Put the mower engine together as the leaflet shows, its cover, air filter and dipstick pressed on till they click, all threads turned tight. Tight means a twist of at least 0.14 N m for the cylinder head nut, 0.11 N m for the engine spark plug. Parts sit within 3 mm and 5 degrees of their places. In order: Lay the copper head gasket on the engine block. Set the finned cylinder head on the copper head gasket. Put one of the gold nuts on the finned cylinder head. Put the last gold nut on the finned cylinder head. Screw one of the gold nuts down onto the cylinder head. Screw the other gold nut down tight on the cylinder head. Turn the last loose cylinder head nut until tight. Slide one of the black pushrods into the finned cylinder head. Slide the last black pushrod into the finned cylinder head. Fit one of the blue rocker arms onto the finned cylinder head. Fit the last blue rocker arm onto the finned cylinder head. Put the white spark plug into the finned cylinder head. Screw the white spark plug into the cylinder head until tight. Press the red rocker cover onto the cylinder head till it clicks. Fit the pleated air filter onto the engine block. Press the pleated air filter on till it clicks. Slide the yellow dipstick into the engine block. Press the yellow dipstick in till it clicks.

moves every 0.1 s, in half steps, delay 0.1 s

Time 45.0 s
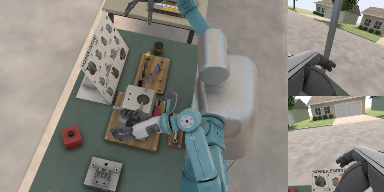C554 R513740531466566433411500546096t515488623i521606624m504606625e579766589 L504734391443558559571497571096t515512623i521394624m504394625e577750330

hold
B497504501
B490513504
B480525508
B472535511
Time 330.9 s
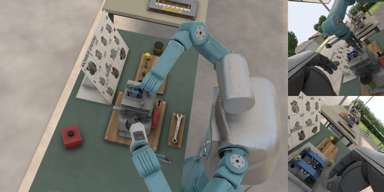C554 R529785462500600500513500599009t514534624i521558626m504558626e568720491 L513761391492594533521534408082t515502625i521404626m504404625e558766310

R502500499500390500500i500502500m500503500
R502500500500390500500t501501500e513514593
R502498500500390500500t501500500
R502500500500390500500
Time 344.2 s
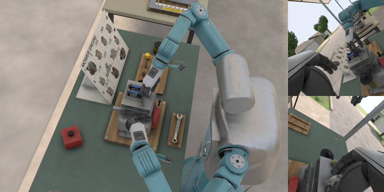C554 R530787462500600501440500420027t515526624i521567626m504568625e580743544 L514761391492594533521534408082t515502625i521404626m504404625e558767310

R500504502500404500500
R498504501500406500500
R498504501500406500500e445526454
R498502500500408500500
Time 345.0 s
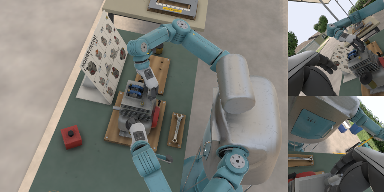C554 R529787462500600499553499415027t515526624i521567626m505568625e562757530 L514761391492594533521534408082t515502625i521404626m504404625e558766310

R500500500
hold
R500500500500498500500
R500502500500484500500e493498488
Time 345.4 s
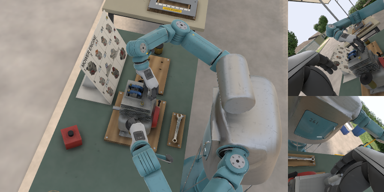C554 R529787462500600500555500417027t515526624i521567626m505568625e561757529 L514761391492594533521534408082t515502625i521404626m504404625e558766310

R500504500500468500500
R498506500502460500500
R498506500502460500500
R500504500500468500500
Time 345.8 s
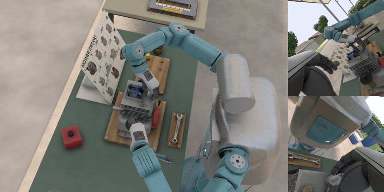C554 R529788462500600500573500432027t515526624i521567626m505568625e558757525 L513761391492594533521534408082t515502625i521404626m504404625e558766310

R500504500500478500500e493496484
R500502500500488500500
hold
hold
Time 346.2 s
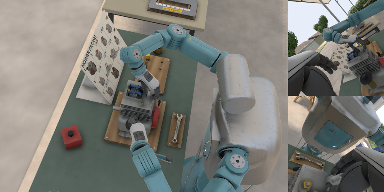C554 R529789462500600500582500443026t516527624i521567626m505568625e556757520 L514761391492594533521534408082t515502625i521404626m504404625e558766310

R500502500t499502501i500496500m500497500
Rt500503500i500494500m500495500
R500502500500504500500t500504500i500494500
R500500500500506500500t500505500i500499500m500495500
R500500502500516500500i500500499m500495500
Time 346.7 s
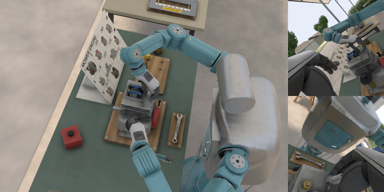C554 R530789462500600500582500442020t515529624i521564626m505564625e556757521 L514761391492594533521534408082t515502625i521404626m504404625e558766310

R498500501500532500500t499500500i500497499m500499500
R500500500500550500500t501510497i499489497m500496498
R500500500500562500500t503521492i499482494m500492496e533492551
R500500500500568500500t504530487i499478491m500489494
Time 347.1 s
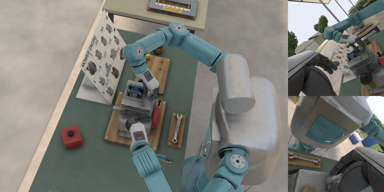C554 R530789462500600500567500425016t514531624i521563626m504563626e559757526 L514761391492594533521534409082t515502625i521404626m504404625e558766310

R500500500500568500500m500490496
R500498500498556500500t507525490i498481493m500492497
R500498500498540500500t509519493i497485495m500494498
R500498498500522502500t511521492m501493497
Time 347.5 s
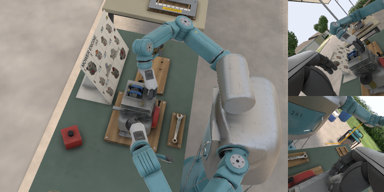C554 R530789462500600501526500403011t509534623i524560625m504561625e566756536 L514761391492594533521534408082t515502625i521404626m504404625e558766310

R498498500500508502500t512524490i497483493m501492496
Rt512527488i497481492m501491496
Rt513529487i497480491m500490496
R500498500500502500500
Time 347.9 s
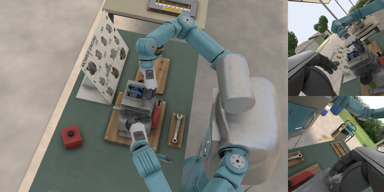C554 R530789462500600500516500401012t510534623i524560625m504561624e568755538 L514761391492594533521534408082t515502625i521404626m504404625e558766310

R500498498500512500500e509490506
R500498498500526500500
R502500499500546500500t514529487i494480491
R502498499500562500500
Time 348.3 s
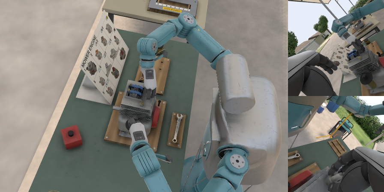C554 R530789462500600500507500400011t511534623i526559625m504560624e570754539 L513761391492594533521534408082t515502625i521404626m504404625e558766310

R500498498500554500500e530474520
R498498500500536500500
R498498501500520500500t519531487i501480492m501492497
hold
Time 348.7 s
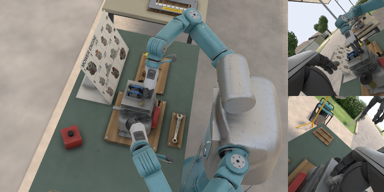C554 R530789462500600500472500404012t507533623i519560625m503560624e575750543 L514760391492594533521534409082t515502625i521404626m504404625e558766310

Rt521531486
Ri498479491
hold
Rt520530486i496478490
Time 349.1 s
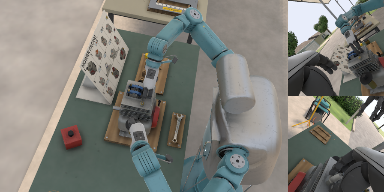C554 R530789462500600500469500405011t509534623i524560625m504560625e576750544 L513761391492594533521534408082t515502625i521404626m504404625e558766310

Rt510516495i495488495m500497498
Rt498500500i497500500m500503501
Rt498499500i498501500m500505501
R505500497t499498500i499501500m500505501
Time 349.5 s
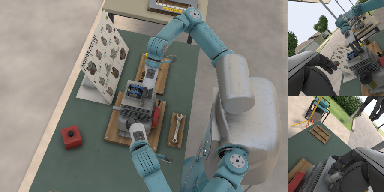C554 R529789462500600500468500405011t510533623i525561626m504558624e576750544 L513761391492594533521534408082t515502625i521404626m504404625e558766310

Rt500498500i499501500m500504501
Rt501498500i500502500m500503500
Rt504492500i499507499m500507500
Rt506492500i498506499
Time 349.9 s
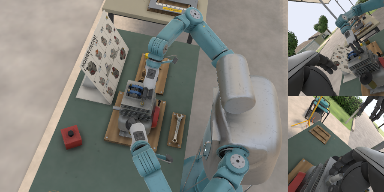C554 R530789462500600500468500405018t508530624i525563626m504564625e576750544 L514761391492594533521534408082t515502625i521404626m504404625e558766310

Rt505495501i497505500m500504501
hold
R500490500t501501500
R500470500t501501500
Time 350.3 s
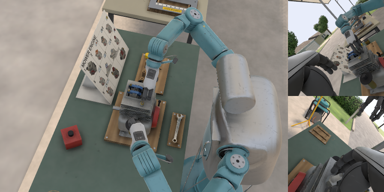C554 R530789462500600500468500405031t514523624i522569625m504570626e576750544 L514761391492594533521534408082t515502625i521404626m504404625e558766310

R500456500
R500452500
R500462500
R500482500
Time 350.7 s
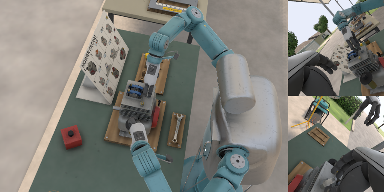C554 R530781462500600500468500405030t515524624i522570625m504570626e576747542 L514761391492594533521534408082t515502625i521404626m504404625e558766310

hold
hold
R500504500500488500500t500502500i500498500m501498500e499498498
R500508500500476500500t501505499i499497499m501497499
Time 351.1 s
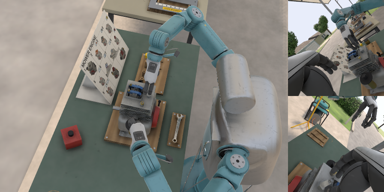C554 R530779462500600500468500405030t515524624i522570625m504570626e576746542 L513761391492594533521534408082t515502625i521404626m504404625e558766310

R498512500500462500500t500501500i500499500m500499500
R498516501500450500500
R500520502500440500500
R500520502500436500500
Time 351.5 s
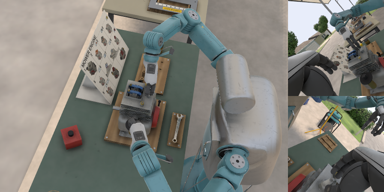C554 R530781462500600500495500400026t515526624i521568625m504568626e572749540 L514761391492594533521534408082t515502625i521404626m504404625e558766310

R500518500500440500500e465520467
R500518500500446500500e469510466
R500516500502454500500
R498516500502462500500
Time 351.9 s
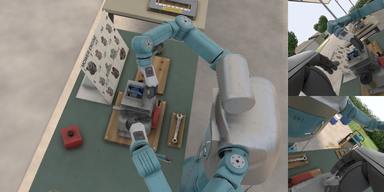C554 R530785462500600500539500408027t515526624i522568625m504568626e564754533 L514761391492594533521534408082t515502625i521404626m504404625e558766310

R498516500500474500500
R500516502500486500500
R500510502500494500500
R500504500
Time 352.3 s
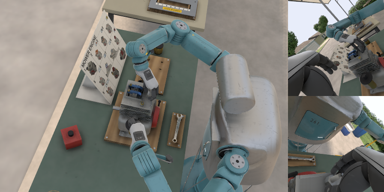C554 R529788462500600500557500418027t515526624i522568625m504568626e560757529 L513761391492594533521534408082t515502625i521404626m504404625e558766310

hold
hold
Rt500502500i500497500m500496500
Rt500504500i500495500m500494500
R500500500502502500500t500504500i500495500m500494500
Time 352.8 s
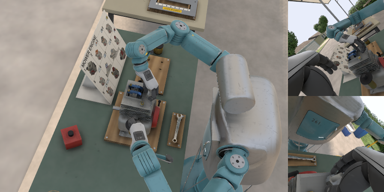C554 R529789462500600500558500418025t515527624i522567626m504566626e560757529 L514761391492594533521534408082t515502625i521404626m504404625e558766310

R500500500502506500500t500504500m500494500
R500500500500518500500t500504500i499500499m500499499
R500500500500532500500t500504500
R500500502500548502500t500504499i499495499m500496498e529490536
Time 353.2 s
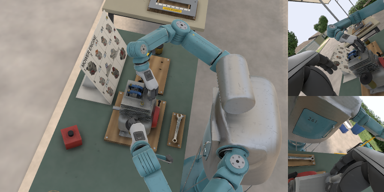C554 R530789462500600501549500413018t515531624i521565625m504563626e561757530 L514761391492594533521534408082t515502625i521404626m504404625e558766310

R502500500500562502500t502514495i500487497m501491497
R502500500498568500500t503525490i499480493m501488496
R502500500498568500500t505528488i499480492m501489496e542482539
R500498500498556500500i499481492
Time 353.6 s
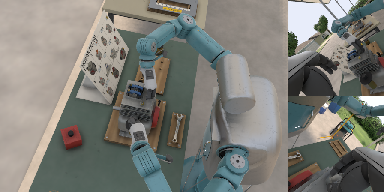C554 R530789462500600500506500400012t512533623i521561625m504560625e568755538 L513761391492594533521534408082t515502625i521404626m504404625e558766310

R500498500500540500500t509528488i499482493
R500498500500522500500t511528488m500488495
Rt513528488
hold
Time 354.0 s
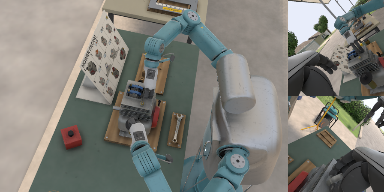C554 R530789462500600500482500402011t508534623i522560624m504561626e574752542 L513761391492594533521534408082t515502625i521404626m504404625e558766310

Rt515528488
R498498500500502500500
R498498500500512500500
R500498500500528500500t516528488
R500500500500548500500e526470510
R498498500500562500500t518528487
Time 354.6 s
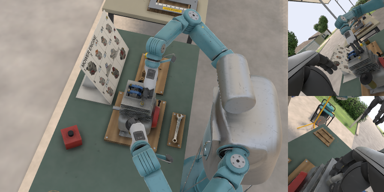C554 R530789462500600500473500404011t507534623i523559624m503561626e575751543 L514761391492594533521534408082t515502625i521404626m504404625e558766310

R500498500500556500500
R500498500500540502500t522529487
hold
R498498500500508500500t525528487i496483493
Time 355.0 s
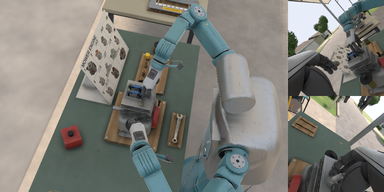C554 R530789462500600500440500420009t504535622i524559624m503560626e579745544 L514761391492594533521534408082t515502625i521404626m504404625e558766310

hold
Rt512528487
Rt500513494i499489495m502491496
Rt493490505i501499499m500499499
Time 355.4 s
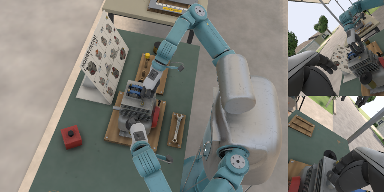C554 R530789460500600499438499422000t529552616i521556624m503559625e579744544 L513761390492594533521534409082t515502625i521404626m504404625e558766310

Rt491482507i502504501m499503501
Rt492483506i501504501m499503500
Rt492483505i500504500m500503500
Rt493484505i500503500m500503500
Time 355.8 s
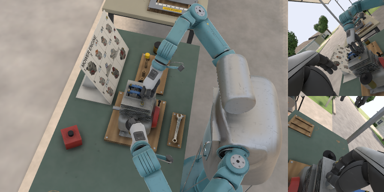C554 R530788461499600499437499422000t527546619i522559624m502562626e579744544 L514760390492594533521534409082t515502625i521404626m504404625e558766310

Rt491481505i500506501m500506500
Rt491483503i499509501m501507500
Rt490486501i499509500m501505499
Rt496496500i499504500
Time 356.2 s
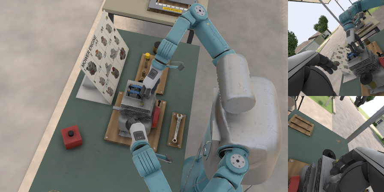C554 R530789462500600500437499422025t519526624i522566625m503567626e580744544 L514761391492594533521534408082t515502625i521404626m504404625e558766310

R500498500t499502500i499500500m501503500
R500480500
R500462500
R502452499m500499500
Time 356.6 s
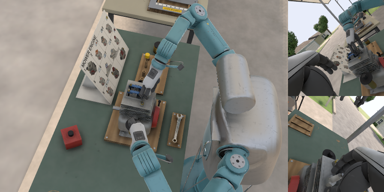C554 R530787462500600500437499422032t515523624i521570625m504571625e580744544 L513761391492594533521534408082t515502625i521404626m504404625e558766310

R502454499e505476489
R500472500
hold
hold
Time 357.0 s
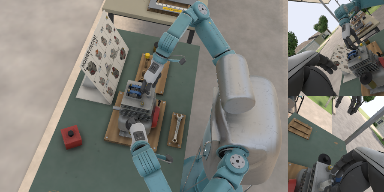C554 R530779462500600500437500422031t515524624i521570625m504570625e581740543 L514761391492594533521534408082t515502625i521404626m504404625e558766310

hold
R501480504 L486514509500496502500t500495500i500504500m500505500
R504462517500500502500 L466532521499490504500t500490500i500510500m500511500
R509464549495500505500 L449548533499486504500t500489500i500511500m500512500
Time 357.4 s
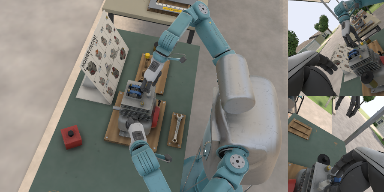C554 R530776462499600500437499422031t515524624i521570625m504570625e581739543 L511763392490594533523534409077t515499625i521407626m504407626e558767310

R516474582490500506500 L435560540499482506500t500490500i500510500m500512500
R520480605488498507500e579546564 L425568548498478508500t500490500i500511500m500512500
R524480615488498509500 L420574551499476506500t500491500i500510500m500505500
R524478617489498510500 L416578552499476504500t500498500i501505500m500505500
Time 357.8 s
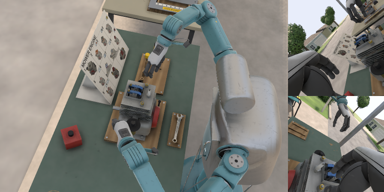C554 R533770481494600492438490422031t515524624i521570625m504570625e593746553 L496776401483594530534534412049t515486625i521421626m504423626e552770315

R524480617489498510500 L416578552500474502500t500498500i501503500e461516544
R524482617488498509500 L416578552498474500500i500503499m500502499
R524480617488498507500 L416574552498476500500t501487498i499509498m500504499
R521480610490498508500 L414576552497476497500t500498500i500501500m500501500
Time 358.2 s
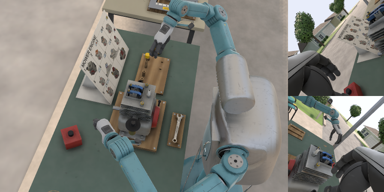C554 R538765506486598483441478423031t515524624i521570625m504570625e611758562 L478793412478594525550533420041t515483625i521427625m504426625e544775324

R518484599490498508500 L412578551496474493500i500497501m500499501
R515486584492500506500 L414576552496474491500
R514488571493500504500 L416576552496474491500t500501500i500498500m500499500
R510490554495500503500 L419572549494476490500
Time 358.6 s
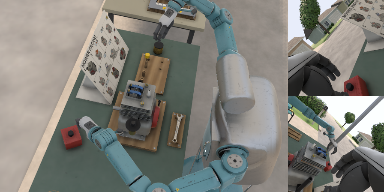C554 R542761526481595475443469424031t515524624i521570625m504570625e620763564 L460809423480596518565527429040t515481625i521426626m504426626e534780342

R507494541497500503500 L424564544494480490500
R503496521 L436554536494482490500
L452546528496486493500
R500500500 L471538518497490497500
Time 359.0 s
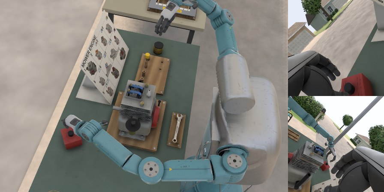C554 R543760533479594473444466425031t515524624i521570625m504570625e622765564 L445823432486598512576518438039t515480624i521426625m504426625e529782367

L486532507
L494518501
hold
hold
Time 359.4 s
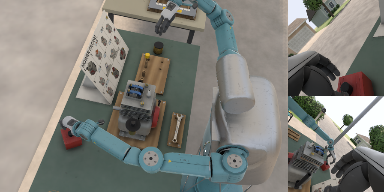C554 R544760533479594473443466425031t515524624i521570625m504570625e622764564 L442828433486598510578517440039t515480624i521426625m504426625e530783379

L500502500
hold
hold
L500514500
L500528502500500498500
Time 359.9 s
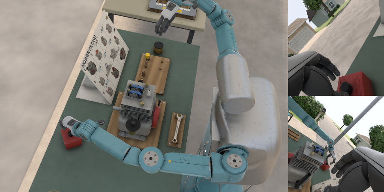C554 R544760533479594473443466425031t515524624i521570625m504570625e622764564 L442829433486598510578518440039t515480624i521426625m504426625e530783379

L500530502
L498522500
L500512500
L500510500
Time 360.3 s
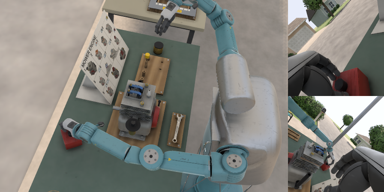C554 R544760533479594473444466425031t515524624i521570625m504570625e622764564 L442833433487599511578517440039t515480624i521426625m504426625e531785382

Lt500501500
hold
Lt500498500i500503500m500503500
Lt500496500i500505500m500505500
Li500505500m500505500
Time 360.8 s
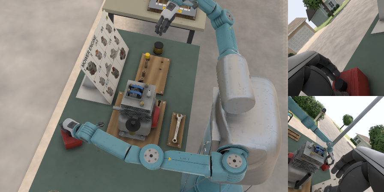C554 R544760533479594473444466425031t515524624i521570625m504570625e622764564 L442834434487599510578517440039t515480624i521426625m504426625e531784382

Lt500496500i500505500m500505500
Lt500496500i500505500m500505500
Lt500495500i500505500m500505500
Li500505500m500505500
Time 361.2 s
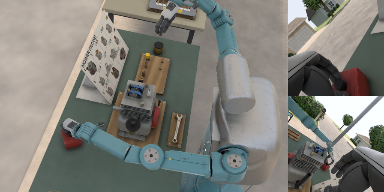C554 R544760533479594473444466425031t515524624i521570625m504570625e622764564 L443834433487599510578517440031t515479624i521433625m504433625e531784382

Lt500494500i500500499m500501500
Lt500494500i500499500
Lt500493500
Lt500492499m500500499
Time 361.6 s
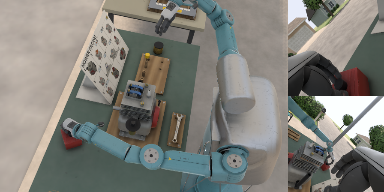C554 R544760533479594473444466425031t515524624i521570625m504570625e622764564 L442834433487599510578517440028t515477625i521433626m504435626e531784383

Lt500492499
Lt500493500
hold
Lt500494499
Li500504499m500501500
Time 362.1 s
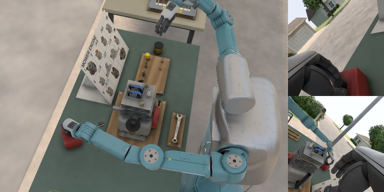C554 R544760533479594473444466425031t515524624i521570625m504570625e622764564 L442834433487599510578517440023t515471625i521433626m504434625e531785382

Lt501486496i500510498m500504499
Lt502479492i499515495m500507497
L500504500t502476491i499516495m500508497
L498490500
L498474500
